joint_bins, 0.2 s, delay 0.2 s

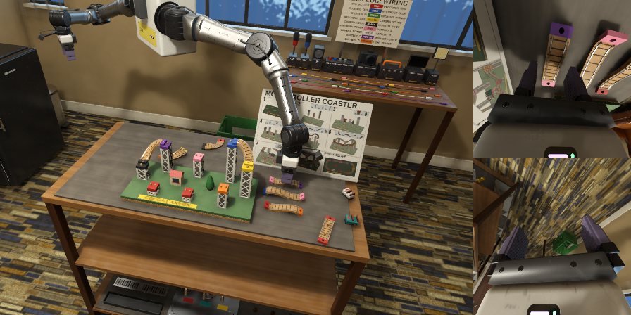R joints 35 66 -39 127 73 -100 50, 385 -340 207, 0 0 -100, 0 -100 0, 94. L joints 89 118 -146 56 131 -47 57, -96 821 52, 0 -1 -100, 69 72 -1, 48. Torso joints 420. Base. Camera 604 1459 782, -48 -66 -58, -83 55 6

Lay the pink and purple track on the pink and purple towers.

128 128 128 128 128 128 128 255 129 128 127 128 127 128 128 131 128 128 128 128
